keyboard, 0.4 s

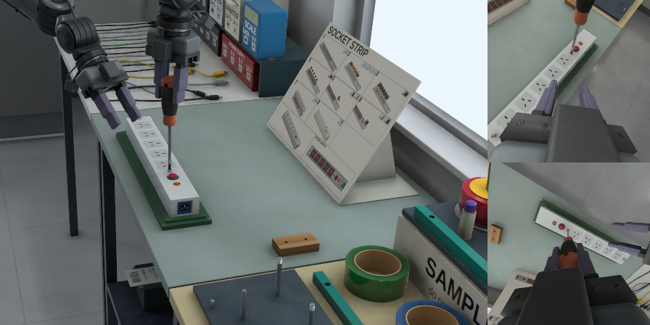R -117 560 1422, -5 100 -4, -85 -2 53, 32. L -220 654 1510, 54 71 -46, -65 0 -76, 46. Base. Camera 786, 2 44 90, 100 -5 0

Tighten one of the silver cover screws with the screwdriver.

R> a1 f1 w1 e51 x32
